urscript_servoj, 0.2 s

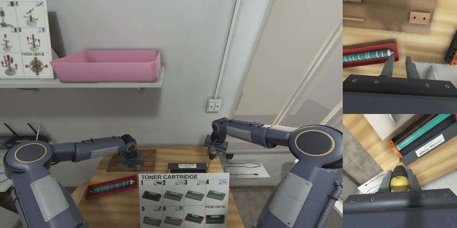R joints 17 34 24 94 -39 61 -127, 494 -238 215, 0 0 -100, 48 88 0, 32. L joints 35 50 47 104 -66 62 -133, 464 212 128, 0 0 -100, 1 -100 0, 26. Torso joints 592. Base. Camera 61 -1 822, 81 0 -59, 0 -100 0
servoj([0.2999, 0.5906, 0.4156, 1.6470, -0.6730, 1.0679, -2.2159]) # right
rq_move(181) # right
servoj([0.6041, 0.8714, 0.8229, 1.8095, -1.1577, 1.0854, -2.3176]) # left
rq_move(195) # left
set_torso([0.592])
set_base([0.000, 0.000, 0.0000])

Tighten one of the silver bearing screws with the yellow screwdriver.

servoj([0.2979, 0.6004, 0.4065, 1.6501, -0.6770, 1.0556, -2.1454]) # right
rq_move(255) # right
servoj([0.6038, 0.8724, 0.8220, 1.8096, -1.1589, 1.0847, -2.3168]) # left
set_base([0.000, 0.000, -0.0001])
